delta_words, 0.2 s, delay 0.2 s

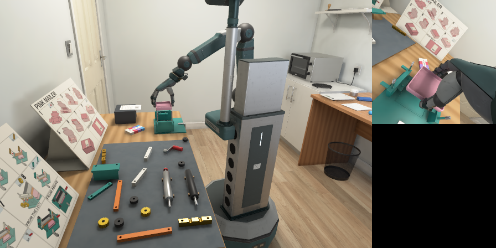R -112 403 1202, 1 99 -12, -99 0 -13, 76, tips 15 3 124, 24 94 126, 6 94 125. Base. Camera 527, 0 39 92, 100 -1 0

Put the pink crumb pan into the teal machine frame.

R down 40 near 1 tipaway 0 close 14t500510500i500495500m500494500 B500500500
